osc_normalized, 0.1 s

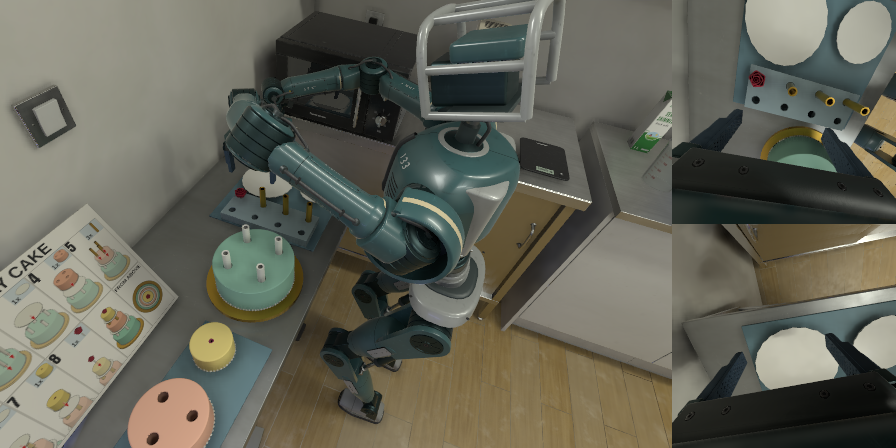R 586 -174 912, 1 -2 -100, -99 -17 0, 110. L 510 56 1003, 0 -3 -100, -99 -15 0, 110. Base. Camera 34 680 1642, 23 -65 -73, -90 -43 10

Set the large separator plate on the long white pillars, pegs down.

[0.003, 0.004, -0.013, 0.000, 0.000, 0.000, -0.99, 0.077, -0.112, -0.037, 0.000, 0.000, 0.000, -1.00, 0.000, 0.000, 0.000]
